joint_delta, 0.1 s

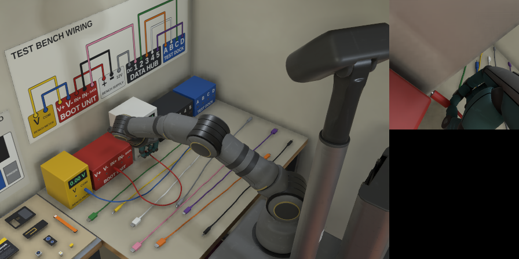R joints -27 48 -26 73 -19 70 113, 560 -15 33, 6 -1 -100, -12 -99 0, 0, tips 14 33 90, 16 44 92, 5 38 52. Torso joints 502. Base. Camera -226 787 995, 48 -64 -61, -79 -61 2

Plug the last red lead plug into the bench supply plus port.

R505517501468510525509500t505523483i505479482m500500500 B500500500
